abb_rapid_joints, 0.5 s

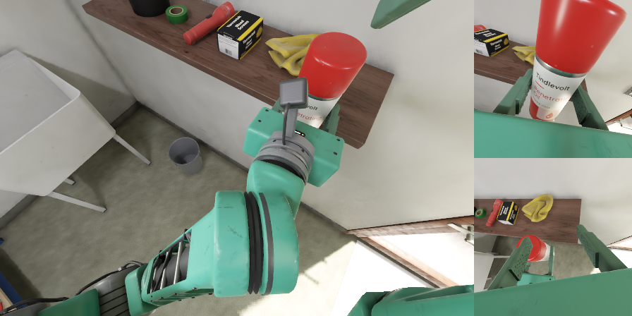R joints -24 24 87 52 103 157 116, 494 -54 1436, 71 16 -69, 21 -98 0, 84. L joints -39 -21 67 97 116 88 -3, 498 13 1294, 97 -3 -23, -3 -100 0, 65. Torso joints 568. Base. Camera 254 27 1529, 38 19 -91, 45 -89 0
T_ROB_R: MoveAbsJ [-24.2,24.0,86.7,51.7,102.7,156.9,116.3], vmax, fine, tool0;
T_ROB_R: g_MoveTo 84.0;
T_ROB_L: MoveAbsJ [-39.4,-21.2,66.6,97.4,115.8,87.8,-3.0], vmax, fine, tool0;
T_ROB_L: g_MoveTo 65.2;
Set_torso [568.0];
Set_base [0.0,0.0,0.0];

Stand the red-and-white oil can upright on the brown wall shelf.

T_ROB_R: MoveAbsJ [-21.9,32.9,81.8,45.9,105.3,156.9,115.7], vmax, fine, tool0;
T_ROB_R: g_MoveTo 44.0;
T_ROB_L: MoveAbsJ [-38.2,-15.3,66.7,91.4,118.0,86.9,-3.6], vmax, fine, tool0;
T_ROB_L: g_MoveTo 50.0;
Set_base [0.1,0.3,0.0];
